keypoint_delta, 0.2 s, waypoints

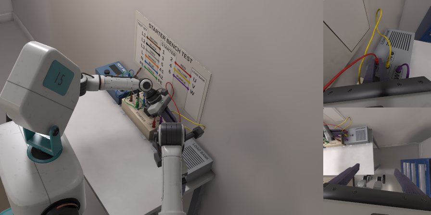R 115 904 669, 10 96 26, 39 20 -90, 128. L 189 1214 1165, 64 71 -30, -43 0 -90, 12. Base. Camera 1309, 7 68 73, 100 -10 0

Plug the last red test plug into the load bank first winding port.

R500500500 L500500500493500487506500514 B500500500
